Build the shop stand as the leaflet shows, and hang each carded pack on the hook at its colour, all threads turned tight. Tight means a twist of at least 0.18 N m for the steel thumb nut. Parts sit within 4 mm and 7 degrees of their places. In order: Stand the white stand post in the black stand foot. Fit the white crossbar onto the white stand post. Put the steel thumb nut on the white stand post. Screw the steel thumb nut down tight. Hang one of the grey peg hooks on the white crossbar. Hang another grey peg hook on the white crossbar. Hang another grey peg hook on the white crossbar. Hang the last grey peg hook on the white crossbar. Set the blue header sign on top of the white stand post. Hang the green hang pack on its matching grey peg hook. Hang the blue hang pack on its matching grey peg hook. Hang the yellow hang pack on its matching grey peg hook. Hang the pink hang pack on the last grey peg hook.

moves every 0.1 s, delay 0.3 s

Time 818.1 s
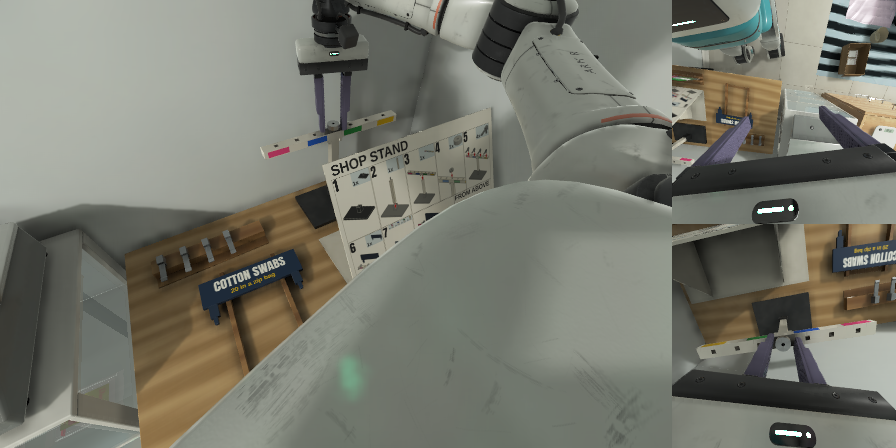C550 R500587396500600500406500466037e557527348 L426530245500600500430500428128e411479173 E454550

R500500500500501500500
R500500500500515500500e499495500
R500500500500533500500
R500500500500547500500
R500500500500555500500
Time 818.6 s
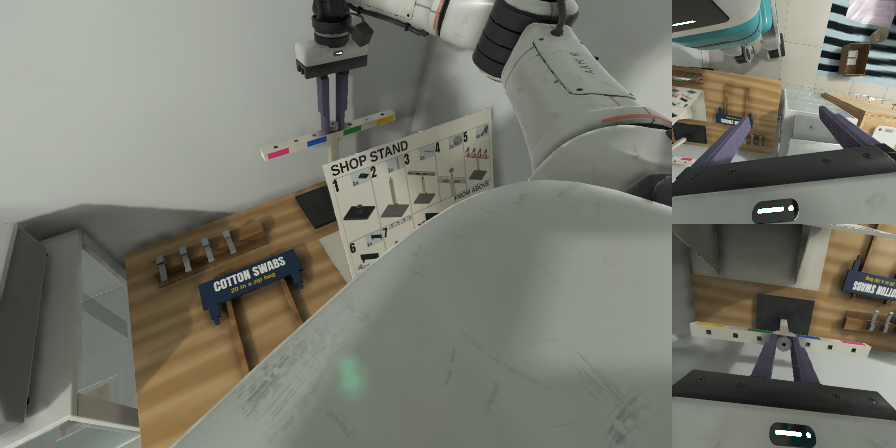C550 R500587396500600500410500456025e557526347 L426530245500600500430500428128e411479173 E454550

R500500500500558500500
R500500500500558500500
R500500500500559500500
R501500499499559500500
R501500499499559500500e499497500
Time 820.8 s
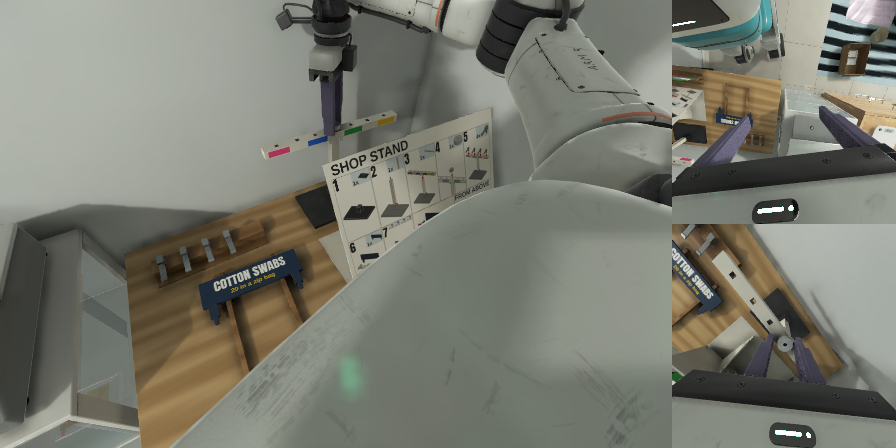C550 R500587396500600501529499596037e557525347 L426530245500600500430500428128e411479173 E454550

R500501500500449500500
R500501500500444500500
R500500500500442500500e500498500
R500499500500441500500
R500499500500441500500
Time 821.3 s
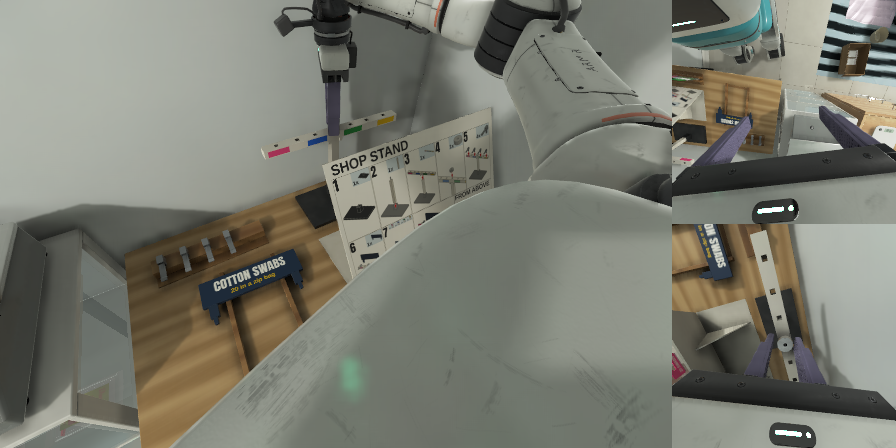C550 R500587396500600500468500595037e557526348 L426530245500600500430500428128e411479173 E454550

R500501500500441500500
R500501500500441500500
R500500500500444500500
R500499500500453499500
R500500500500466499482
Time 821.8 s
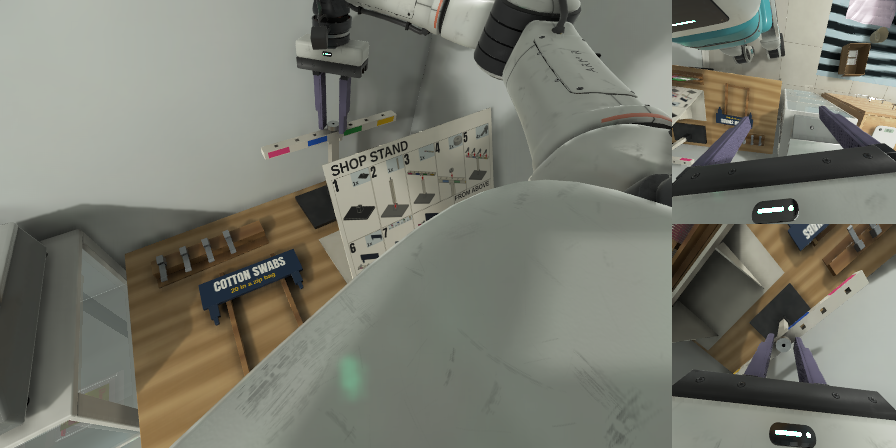C550 R500587396500600500401500515037e557526348 L426530245500600500430500428128e411479173 E454550

R500500500500482500500
hold
hold
hold
hold
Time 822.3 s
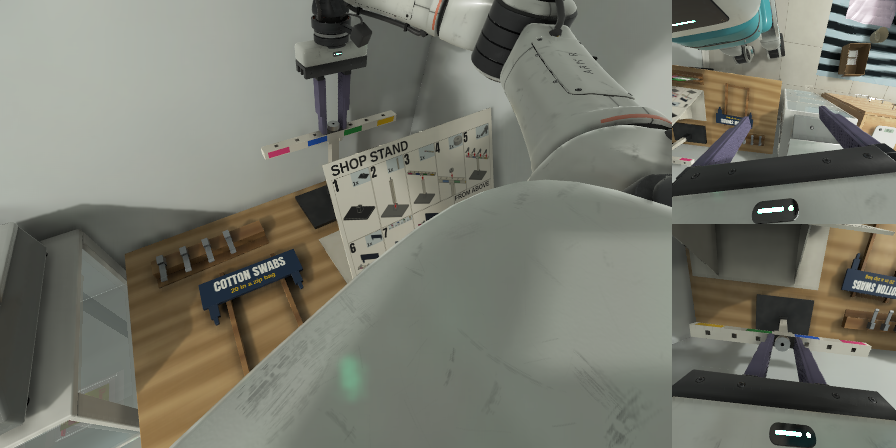C550 R500587396500600500412500453032e557527348 L426530245500600500430500428128e411479173 E454550

R500500499500505500500
R500500499500522500500e500497500
R500500500500539500500
R500500500500551500500
R500500500500556500500
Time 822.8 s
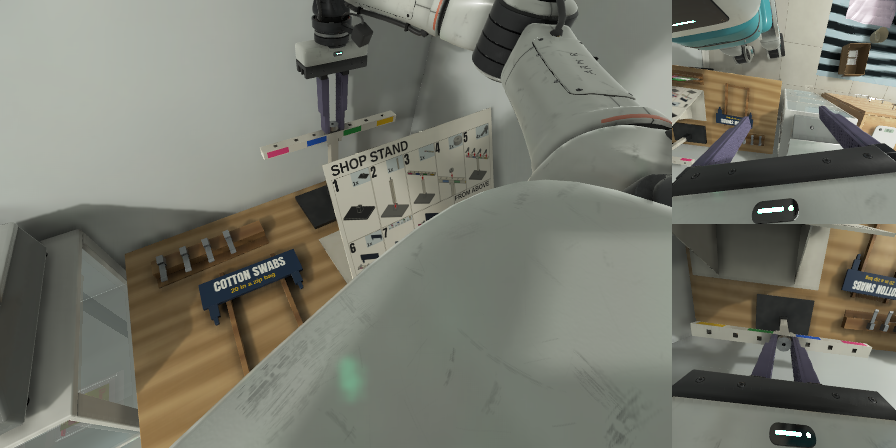C550 R500587396500600500409500459025e557526347 L426530245500600500430500428128e411479173 E454550

R500500500500558500500
R500500500499559500500e499496499
R501501499499559500500
R500501499499559500500
R500500499499559500500
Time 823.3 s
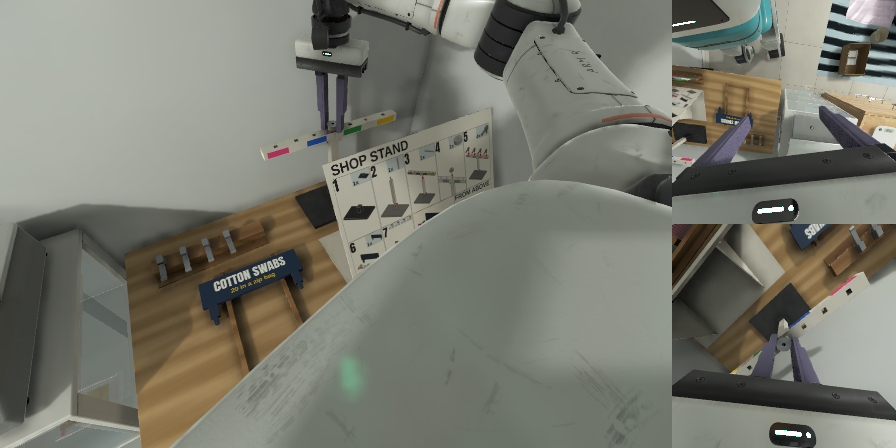C550 R500587396500600501416499554025e557525347 L426530245500600500430500428128e411479173 E454550

R500500499499556500500
R500500499499547500500
R500500499499535500512
R500500499499518500500
hold
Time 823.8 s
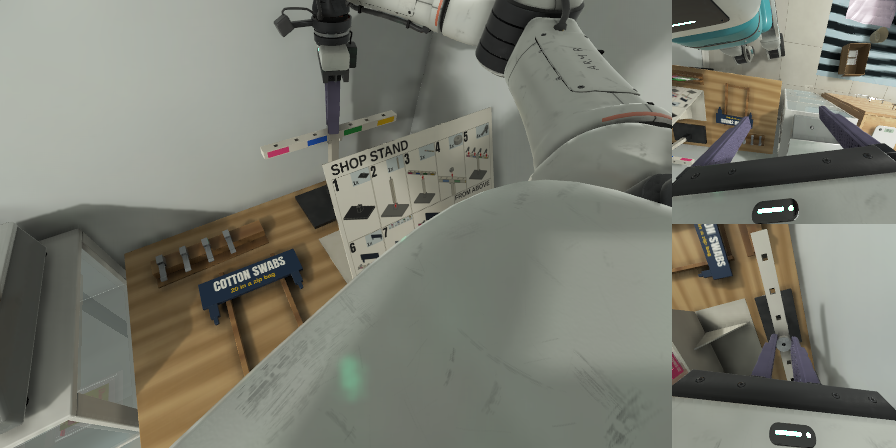C550 R500587396500600501506499600025e557525347 L426530245500600500430500428128e411479173 E454550

R500500500
R500500501500495500500
R500501500500478500500
R500500500500461500500
R500500500500450500500
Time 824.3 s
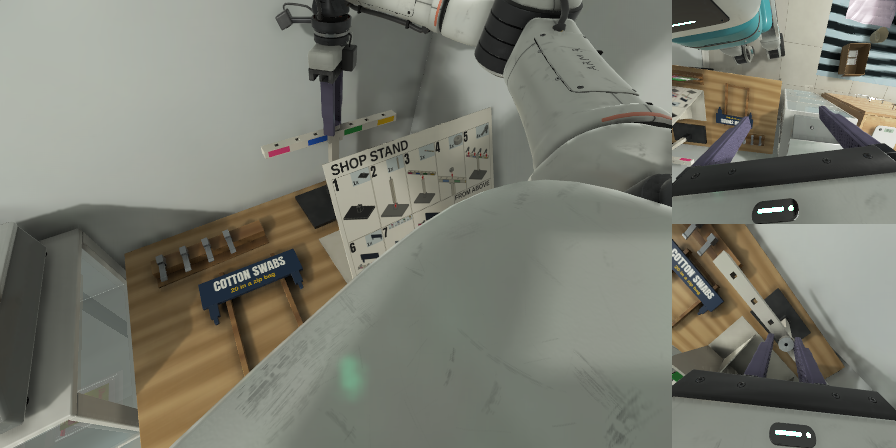C550 R500587396500600500528500596037e557525347 L426530245500600500430500428128e411479173 E454550

R500500500500444500500e500498500
R500500500500442500500
R500500500500441500500
R500500500500441499500
R500500500500441500500
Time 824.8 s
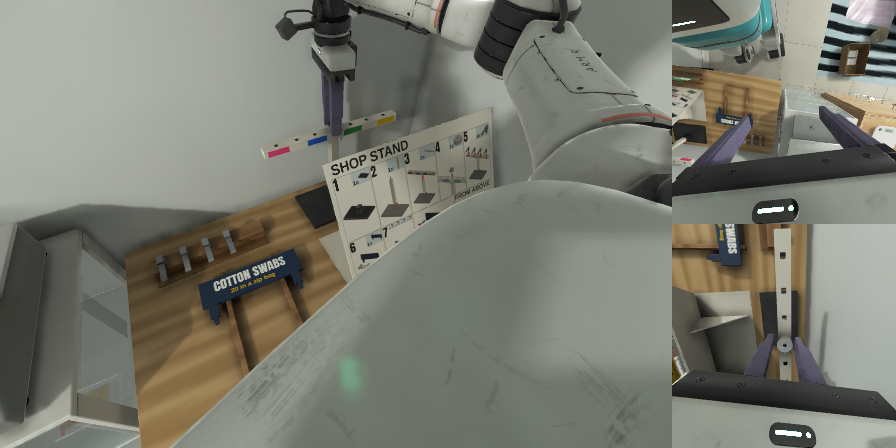C550 R500587396500600500449500586037e557525347 L426530245500600500430500428128e411479173 E454550

R500500500500441500500
R501500500500444500500
R500500500500453500500
R500500500500466499482e498497500
R500500499500482499500
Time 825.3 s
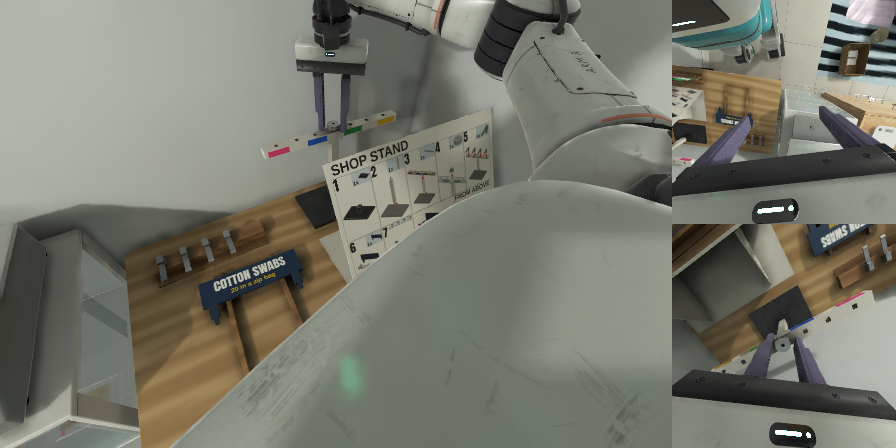C550 R500587396500600500400500493037e557526348 L426530245500600500430500428128e411479173 E454550

hold
R500500500
hold
hold
R500500500500505500500
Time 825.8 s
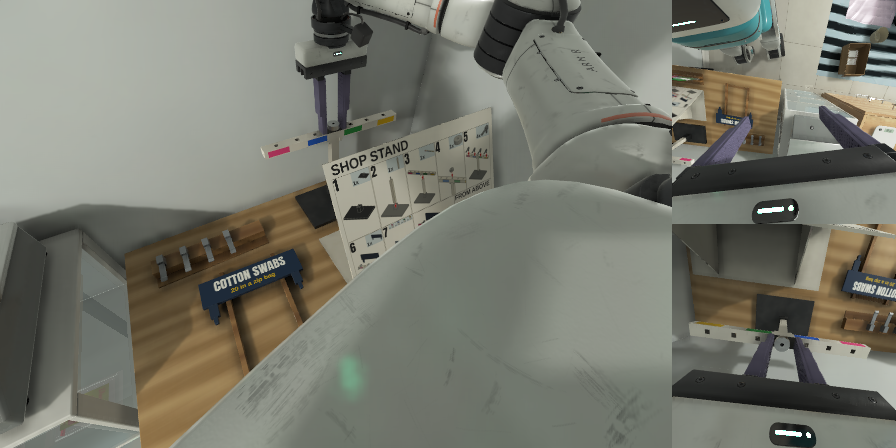C550 R500587396500600500412500453030e557526348 L426530245500600500430500428128e411479173 E454550

R500500500500522500500
R500500500500539500500
R500500500500550500500
R500500500500556500500
R500500500500559500500
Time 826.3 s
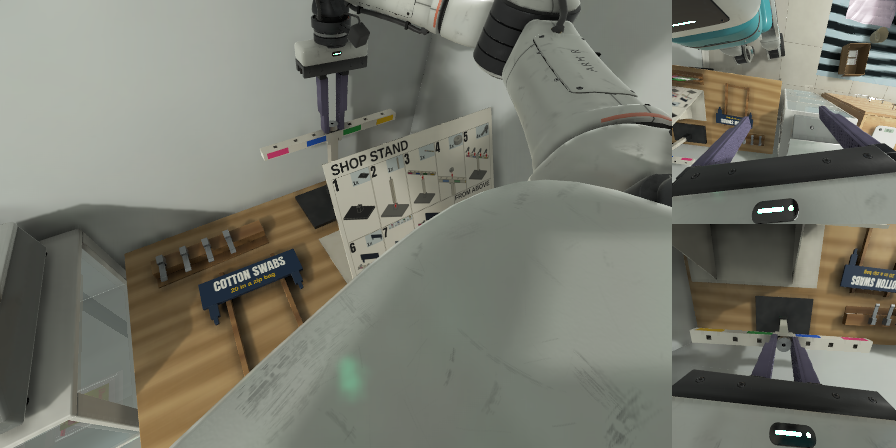C550 R500587396500600500403500474026e557526348 L426530245500600500430500428128e411479173 E454550

R501500500500559500500e500497500
R501500499500559500500
R500500499499559500500
R500500499499559500500
R500500499499556500500
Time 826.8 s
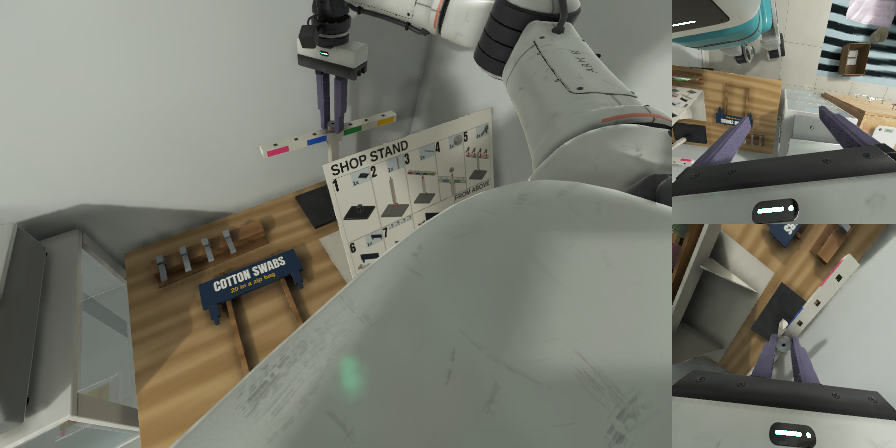C550 R500587396500600501430499571026e558526347 L426530245500600500430500428128e411479173 E454550

R500500499499547500500
R500500499499535500500
R500500499499518500500
hold
hold
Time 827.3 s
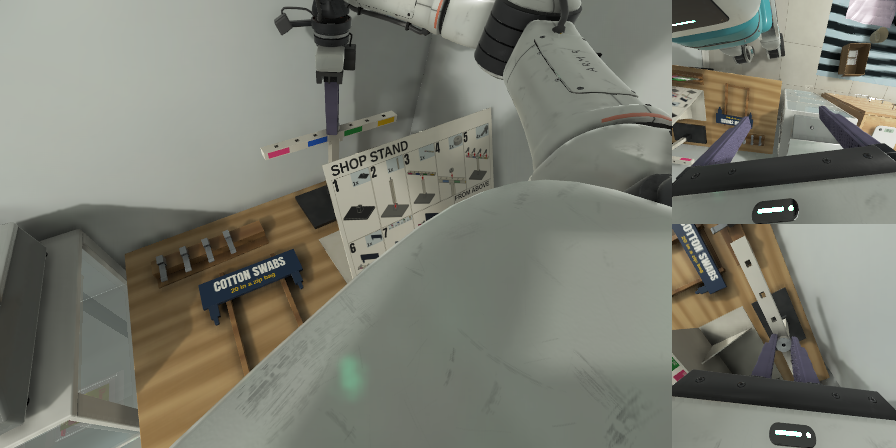C550 R500587396500600501520499598025e557526347 L426530245500600500430500428128e411479173 E454550

hold
hold
hold
R500500500499500500512
hold
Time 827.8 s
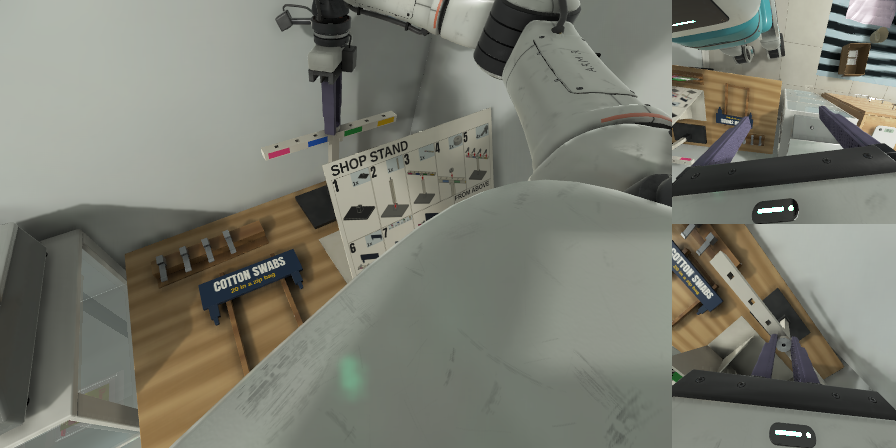C550 R500587396500600501529499596025e557526347 L426530245500600500430500428128e411479173 E454550

hold
hold
hold
R500500500500489500500e501497499
R500500500500471500500
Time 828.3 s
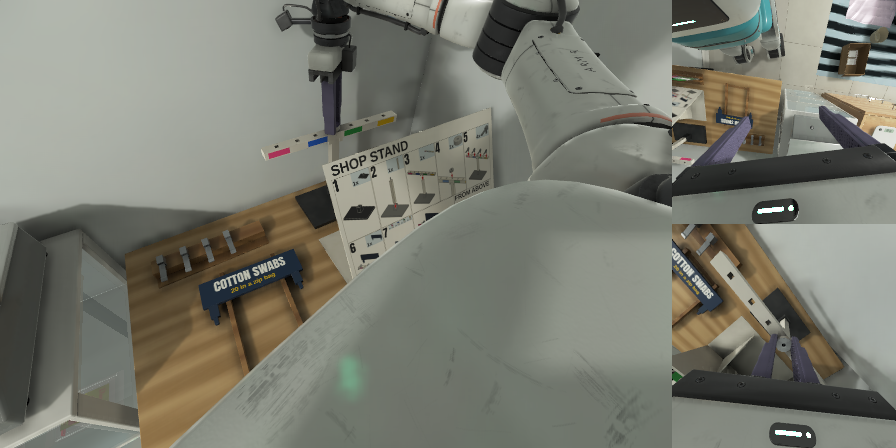C550 R500587396500600500529500596038e557526348 L426530245500600500430500428128e411479173 E454550

R500500500500456500500
R500500500500447500500
R500500500500443500500
R500500500500441500500
R500501500500441500500
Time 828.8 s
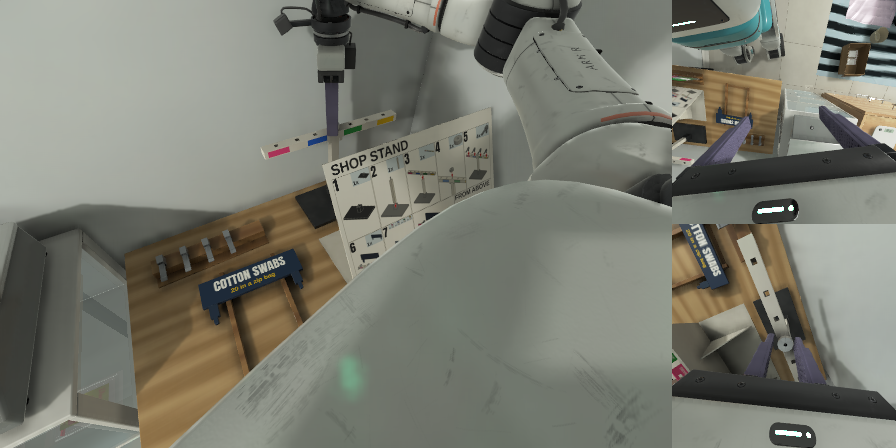C550 R500587396500600500481500598037e557525347 L426530245500600500430500428128e411479173 E454550

R500500500500441500500e500498500
R500500500500441500500
R500499500500441500500
R501501500500448499500
R500500500500457499482
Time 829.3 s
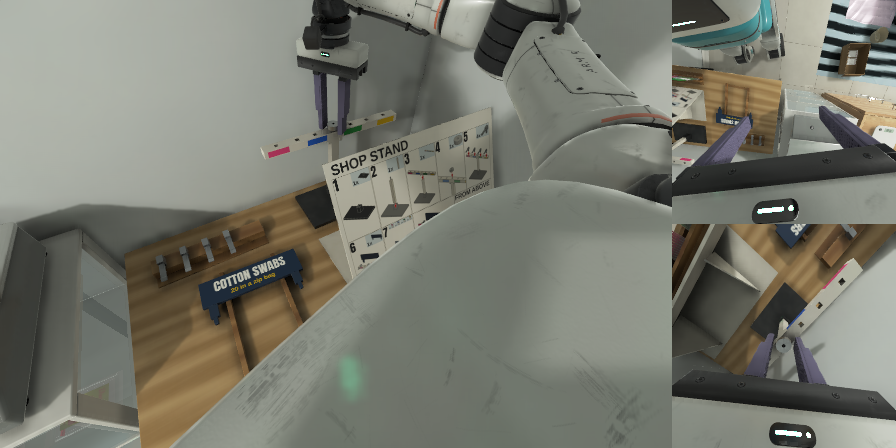C550 R500587396500600500404500528037e557525347 L426530245500600500430500428128e411479173 E454550

R500500500500472500500
R500500500500488500500
hold
hold
hold
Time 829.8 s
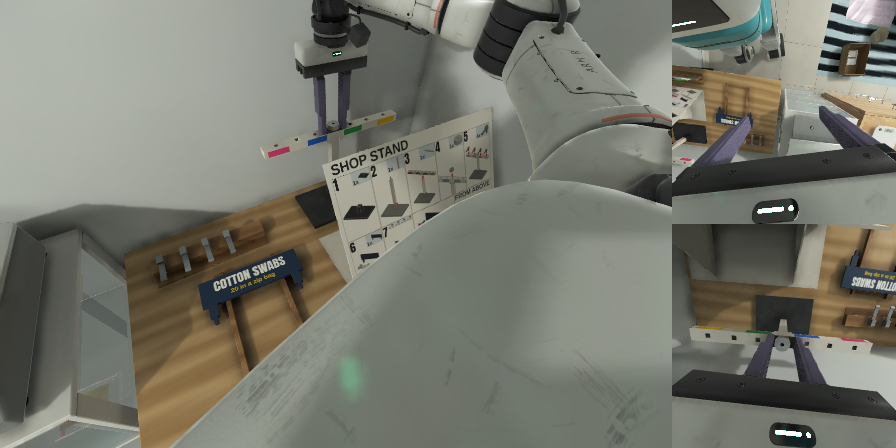C550 R500587396500600500411500454034e557526348 L426530245500600500430500428128e411479173 E454550

hold
R500500500500511500500
R500500500500529500500
R500500500500544500500
R500500499500552500500e500497500
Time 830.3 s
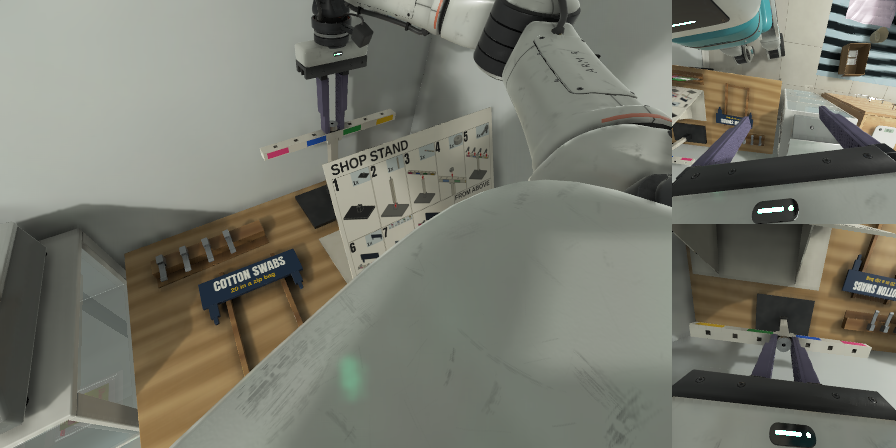C550 R500587396500600500411500455025e557526348 L426530245500600500430500428128e411479173 E454550

R500500499500556500500
R500500500499557500500
R500500500499558500500
R500500499499558500500
R500500499500557500500
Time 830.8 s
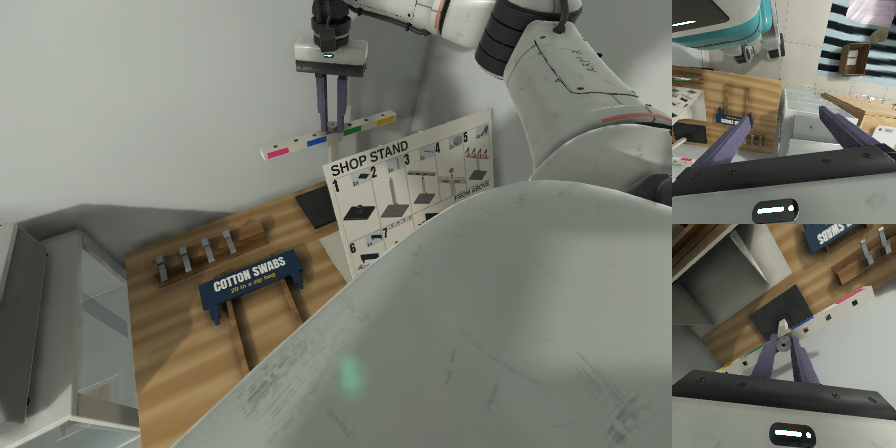C550 R500587396500600501409500540025e557526347 L426530245500600500430500428128e411479173 E454550

R500500499499557500500e498497500
R500500499499552500500
R500500499499544500500
R500500499500529500500
R501500499500513500500
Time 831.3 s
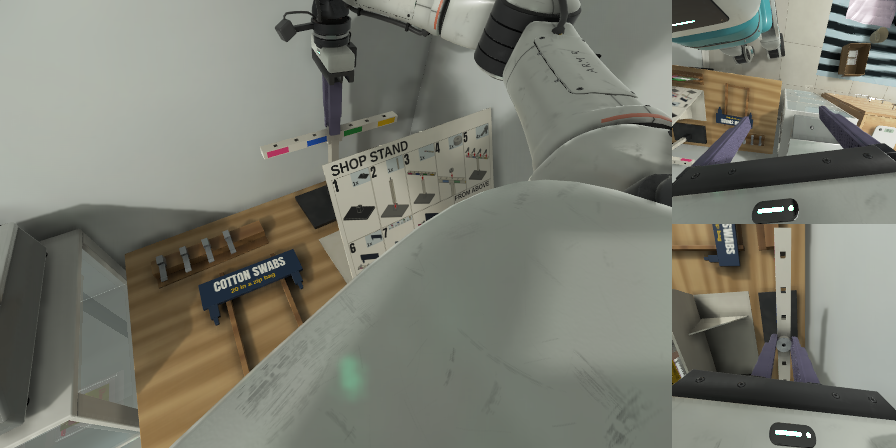C550 R500587396500600501490499599026e557525347 L426530245500600500430500428128e411479173 E454550

hold
R500500499499502500492
hold
R500500499499501500510
R500500498500500500500
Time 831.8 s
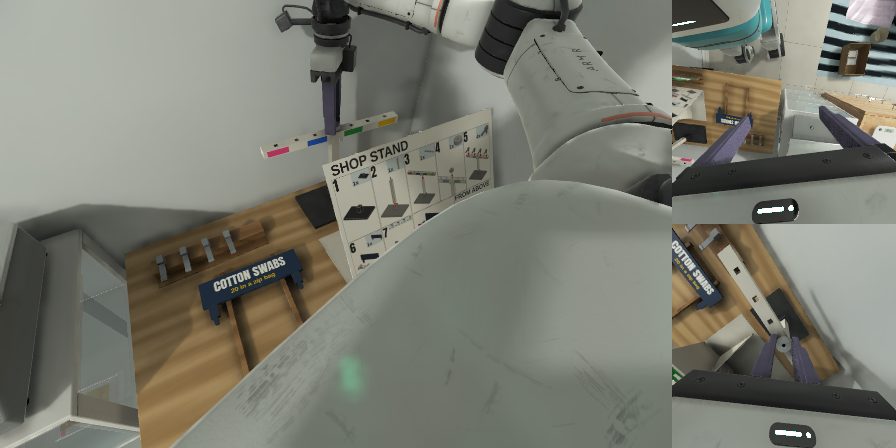C550 R500587396500600501523499597027e557525347 L426530245500600500430500428128e411479173 E454550

hold
hold
hold
R500496501
R500489501
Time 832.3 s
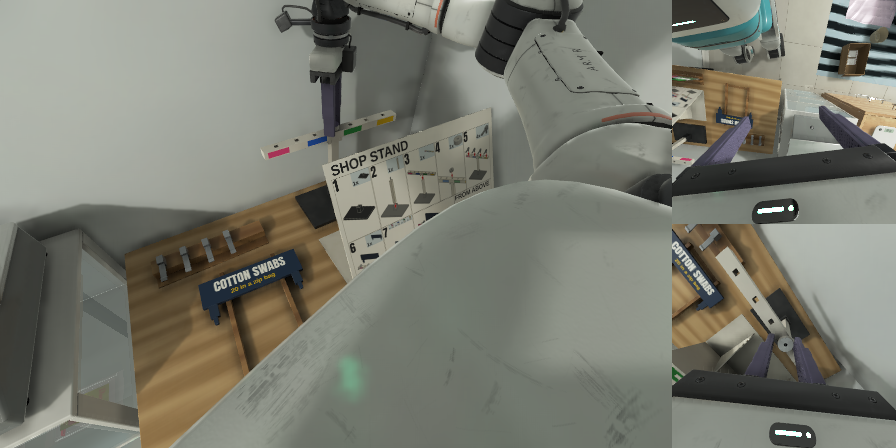C550 R500587396500600501524499597037e557525347 L426530245500600500430500428128e411479173 E454550

R496485496500498500500
R490486490500494500500
R484489486501488500500
R480491483502484500500
R479493481502482500500
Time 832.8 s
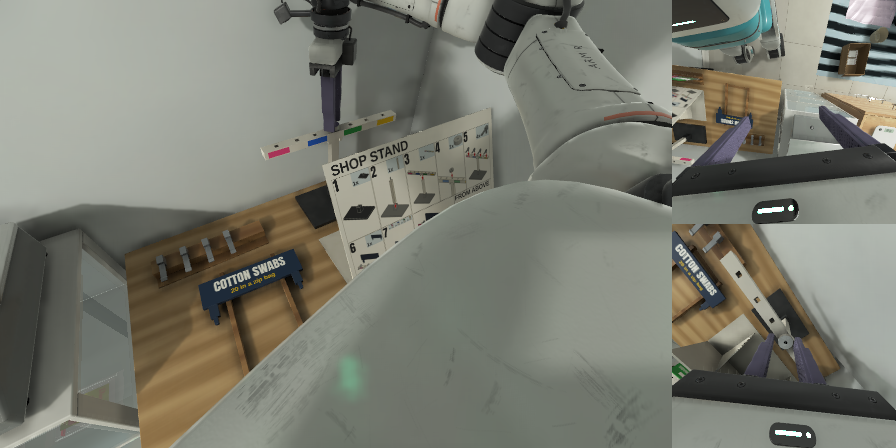C550 R499583395500600500522500598037e556524347 L426530245500600500430500428128e411479173 E454550

R480494482502481500500
R480496483501481500500
R479497483501481501500e492495500
R478499482502482500500
R477499481502482500500
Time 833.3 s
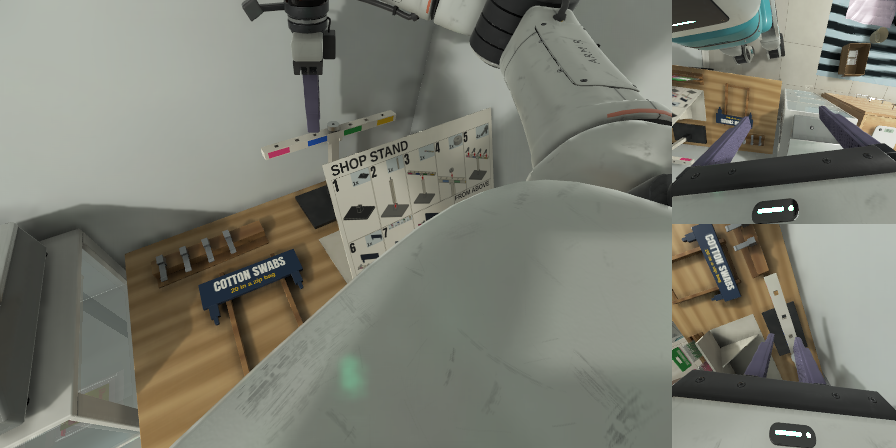C550 R488578385499600504491496599037e553522347 L426530245500600500430500428128e411479173 E454550

R477500481502481500500
R476502481501481500500
R476504481501481500500
R475505482502482499500
R475507482502482499500
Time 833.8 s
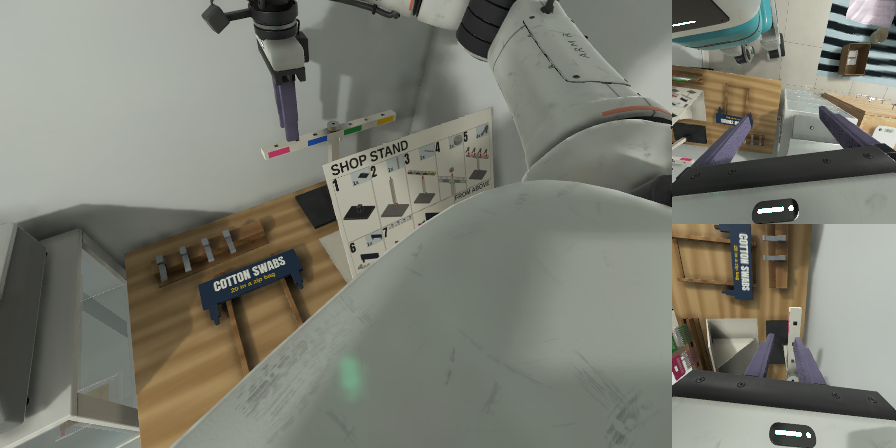C550 R476578375498600507456493590037e547520347 L426530245500600500430500428128e411479173 E454550

R475508482502482499500
R476509483502481499500
R476511483502481500500
R476513483502482500500
R476513484502482499500
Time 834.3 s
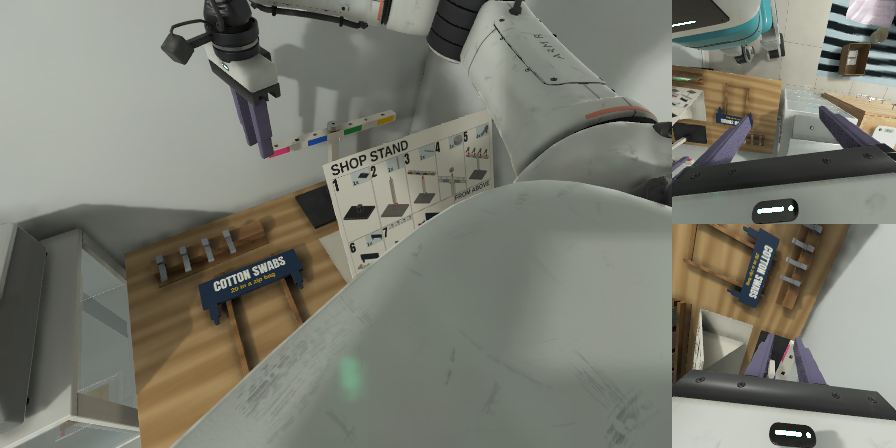C550 R462581365497599510428491569037e537521347 L426530245500600500430500428128e411479173 E454550

R476515485502482498500
R477517487502482499500e480504496
R478518488502481499500e481503495
R479520488502481499500
R480520489502482499500
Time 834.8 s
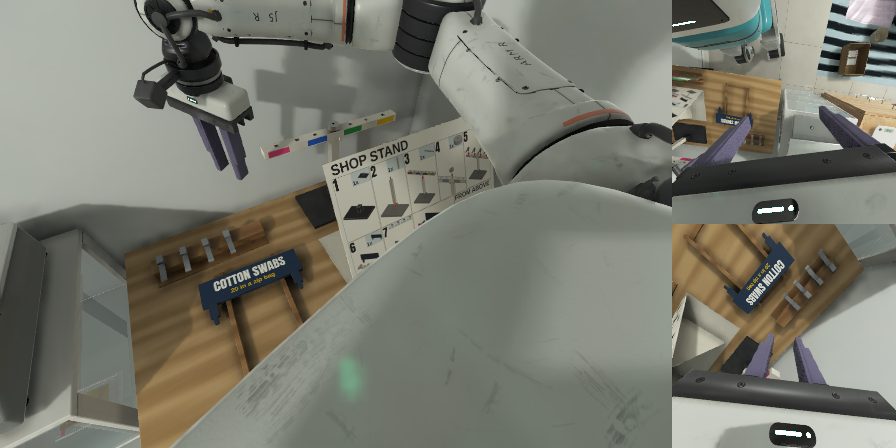C550 R449589357495599512409491540037e527524345 L426530245500600500430500428128e411479173 E454550

R480521490502482498500
R482522492502482498500
R482523493502481499500
R484523494502481499500
R485523494502482498500
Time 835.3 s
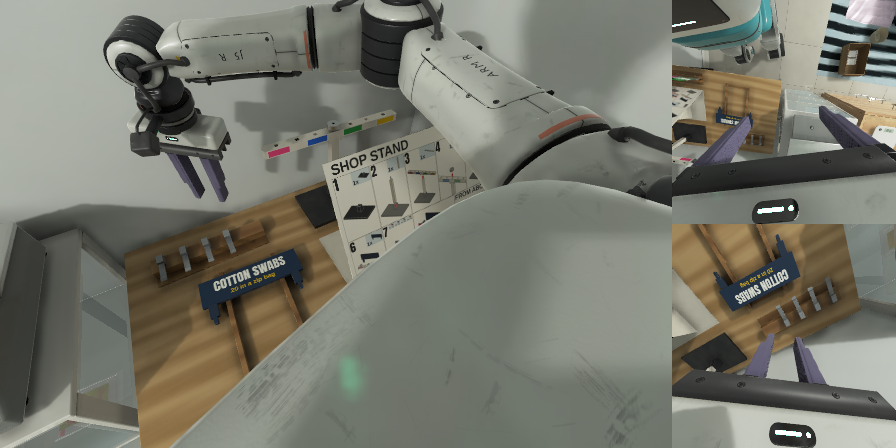C550 R438599351494599513400493505037e516528341 L426529245500600500430500428128e411479173 E454550

R486524495502482498500
R487525496502481498500
R488526498502483499500
R489526499502485499500
R491522499502489499500
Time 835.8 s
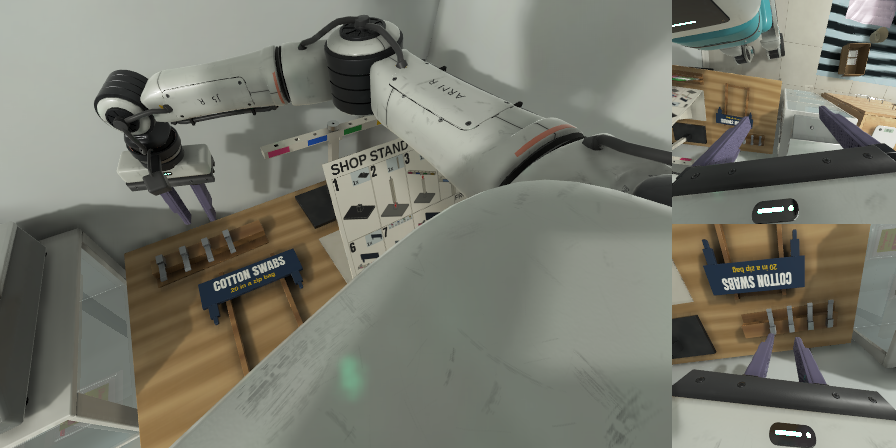C550 R430612348493599514405497470037e508535338 L426529245500600500430500428128e411479173 E454550

R495516500501494499500
R497509500
R499504501
hold
hold
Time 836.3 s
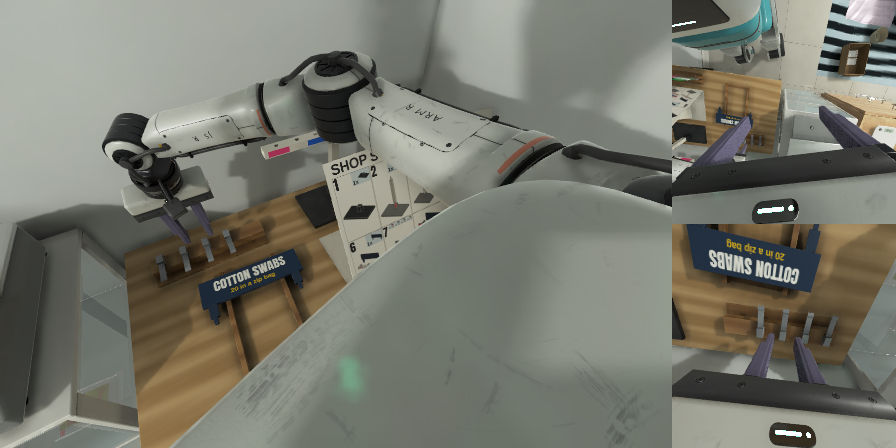C550 R426624347492599515413501451037e504541334 L426529245500600500430500428128e411479173 E454550

hold
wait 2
R500506501500499501500
R501512503
R501518504
R499520504
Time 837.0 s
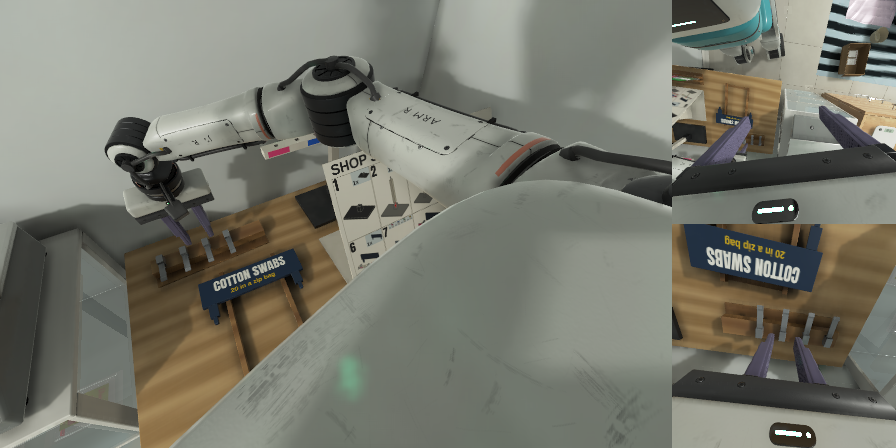C550 R425624347492598515413500451037e504541334 L426529245500600500430500428128e411479173 E454550

R498518502
R499514502
R500508502
R500503501
hold
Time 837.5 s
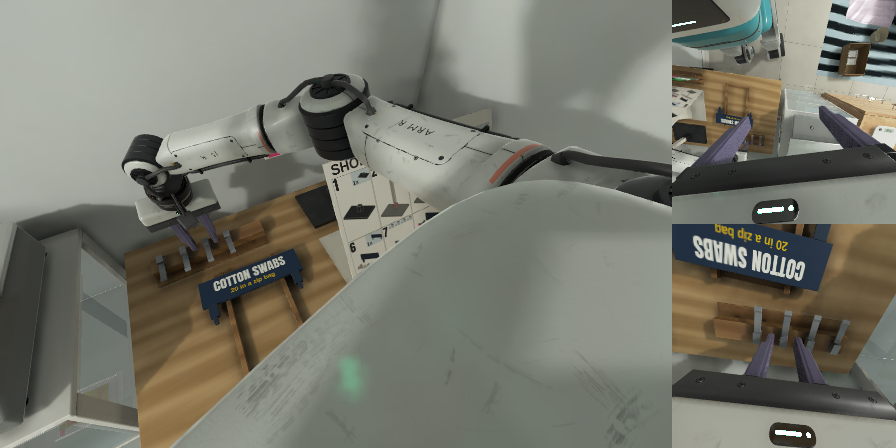C550 R425634349491598515413500451037e503546333 L426529245500600500430500428128e411479173 E454550

R500500500500500500463
hold
hold
hold
hold
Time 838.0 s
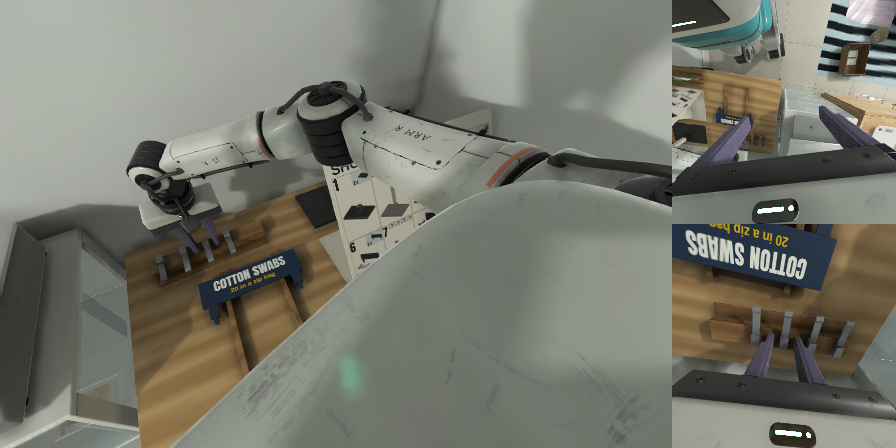C550 R425635349491598515413500451034e503547332 L426529245500600500430500428128e411479173 E454550

hold
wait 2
R500493500
R501486500
R504477501
R509470502
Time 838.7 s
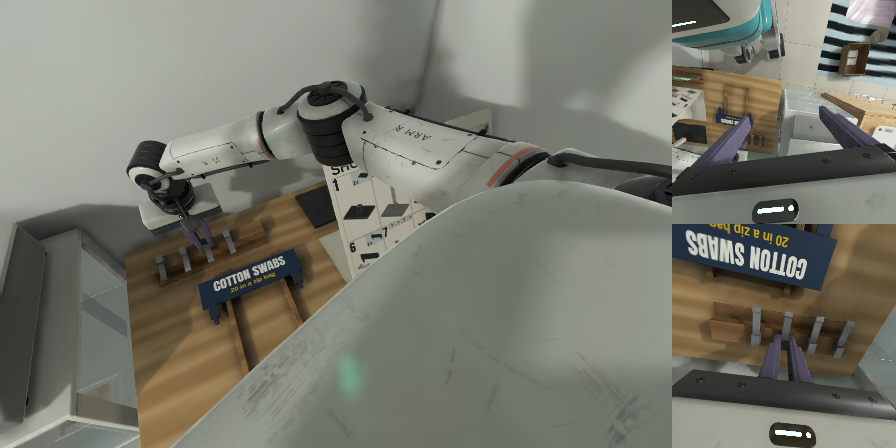C550 R425634349491598515413500451013e503546333 L426529245500600500430500428128e411479173 E454550

R519463504499501498500
R528459507498501497500
R533458509498502496500
R537460511498502495500
R538462513498502495500
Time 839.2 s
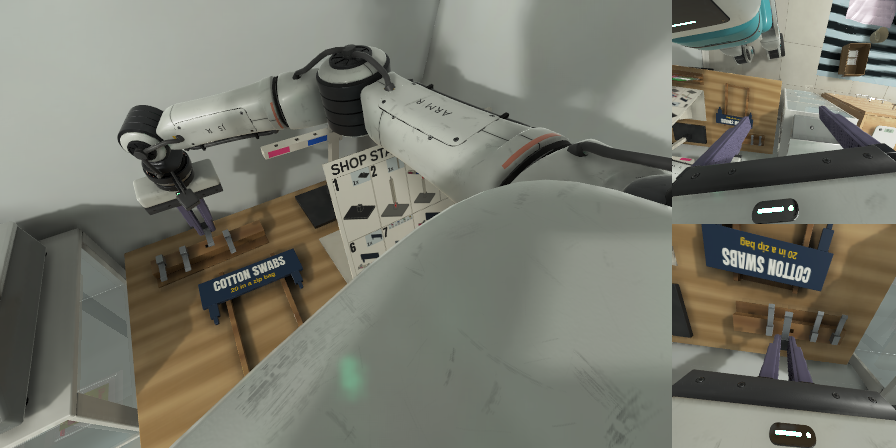C550 R433617351493599515413501451013e511536339 L426529245500600500430500428128e411479173 E454550

R539463514498502496500
R540465516498502497500
R541467517498502497500
R542469519
R542471521500501498500e535485503
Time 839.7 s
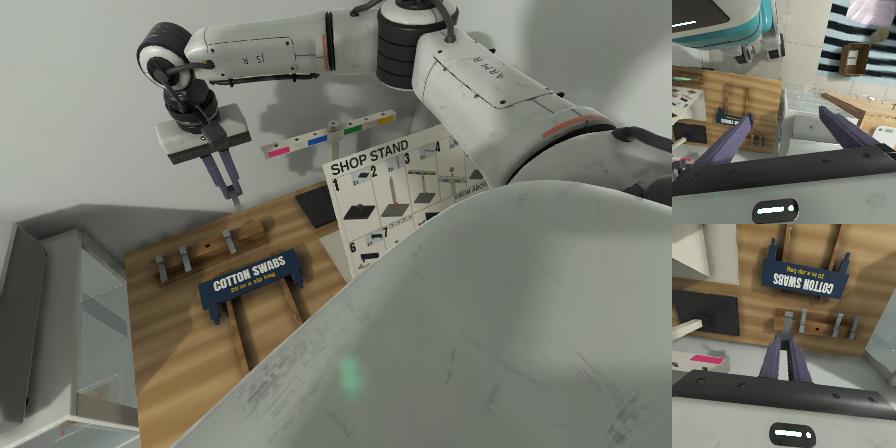C550 R453596359499599512411505455013e529526346 L426529245500600500430500428128e411479173 E454550

R542474523
R543476524500501499500
R543479526
R543482529500501500500
R542486532501501501500
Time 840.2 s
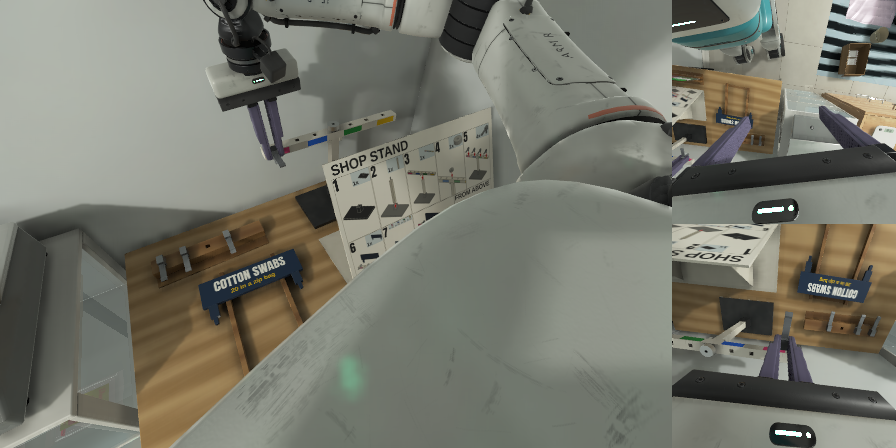C550 R476581370501599511410506456013e548520347 L426530245500600500430500428128e411479173 E454550

R541491533501501502500
R540496536502500503500
R538501537503500504500
R532507534503500504500
R525511530502499504500
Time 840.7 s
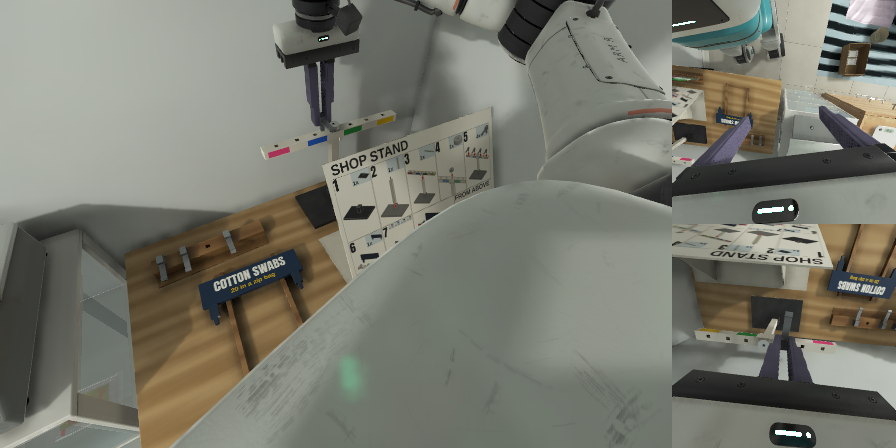C550 R499575388498599512410503457013e565522346 L426530245500600500430500428128e411479173 E454550

R515511521502499502500
R508509512
R503504505501500500500
R501501501
hold
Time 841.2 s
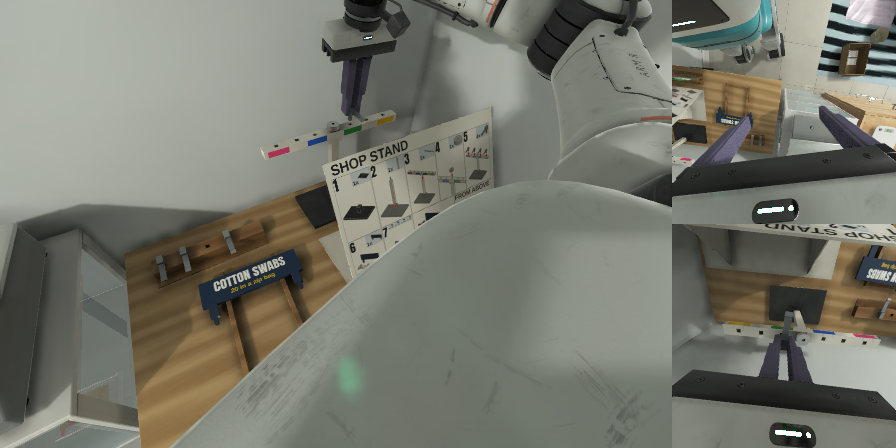C550 R510579401493599515410500456013e573525344 L426530245500600500430500428128e411479173 E454550

hold
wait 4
R499501501500499500500
R499501501500498500500
R500501501500498500500
hold
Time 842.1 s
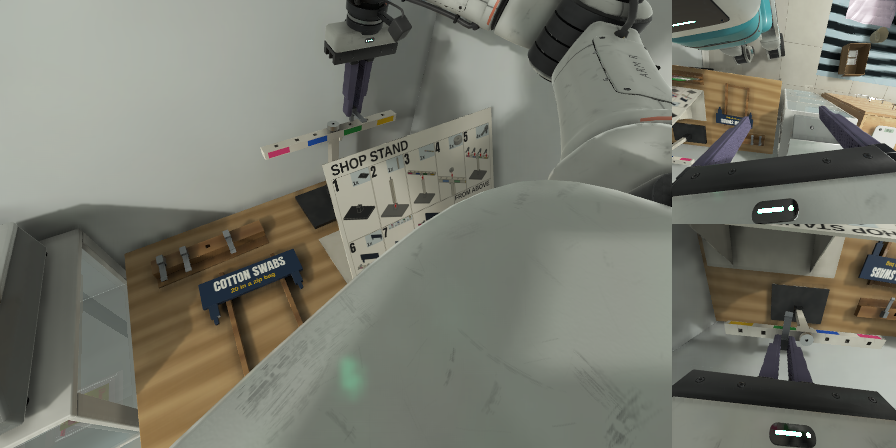C550 R511580402492598516410500456013e573526344 L426530245500600500430500428128e411479173 E454550

R500500501500499500500
R500501501500498500500
R499501500500498500500
R500504500
R500507500
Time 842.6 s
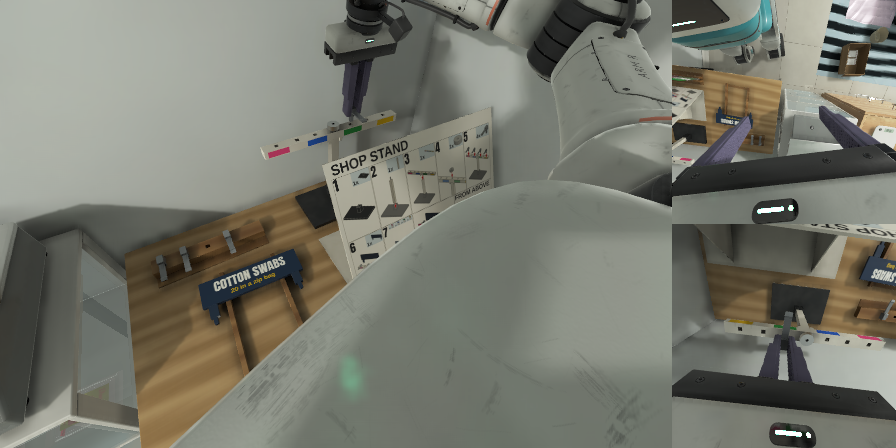C550 R510580402492598515412500453013e573526344 L426530245500600500430500428128e411479173 E454550

R500508500
R500508500
hold
hold
R500500500
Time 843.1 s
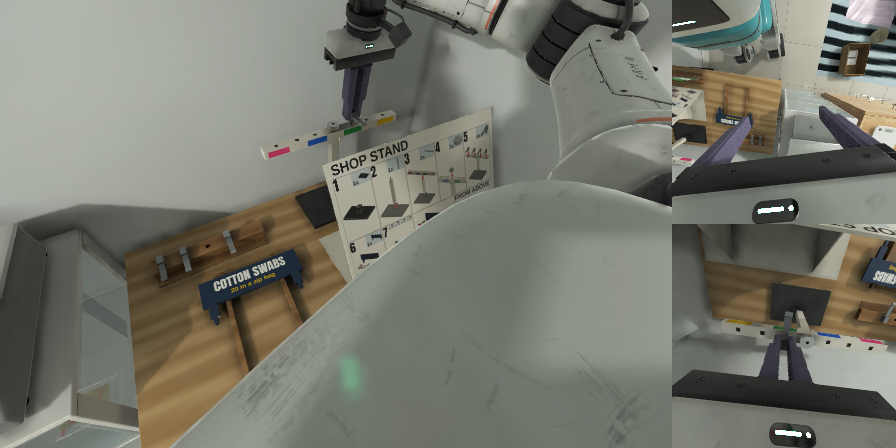C550 R510583402492598515412500452013e573527344 L426530245500600500430500428128e411479173 E454550

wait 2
R500503500e501497499
R500506500
R499506500
R500506500
R500504500
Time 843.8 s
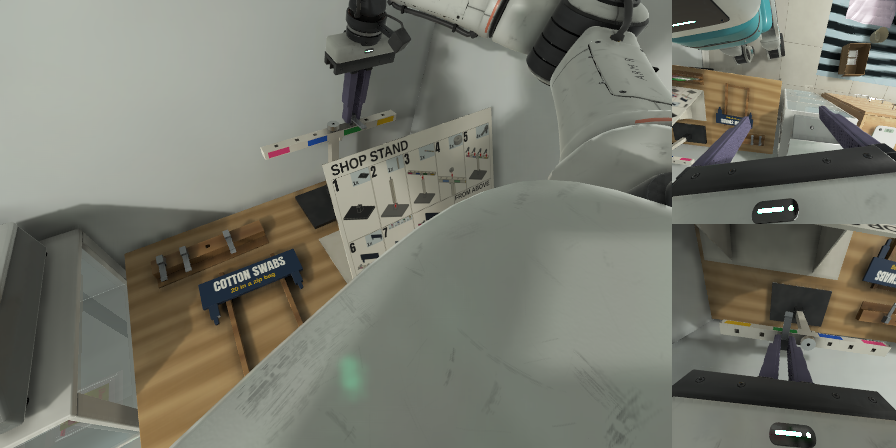C550 R510585402492598515412500452013e573526344 L426530245500600500430500428128e411479173 E454550

hold
hold
R500501500500500500515
hold
hold
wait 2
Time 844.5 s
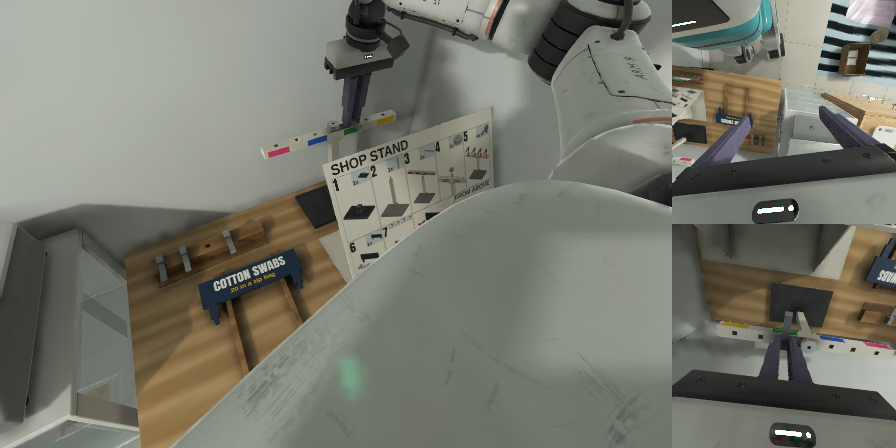C550 R510586402492598516412500452013e573527344 L426529245500600500430500428128e411479173 E454550

hold
R500499500
R500493500
R499486499
R495482495500500499500
R489482490499500498508
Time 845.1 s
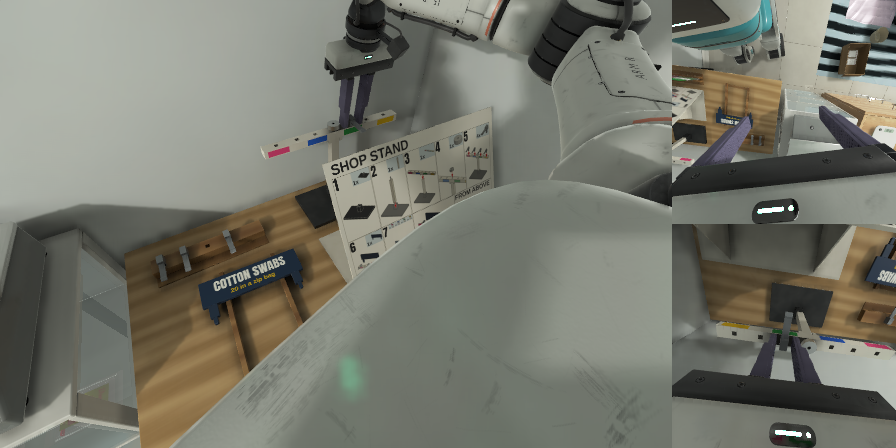C550 R510586402492598515412500452028e573526344 L426529245500600500430500428128e411479173 E454550

R478484481498501496500
R468488473498502494500
R462492468498502494500
R460496467499502495500
R460501468499501496500
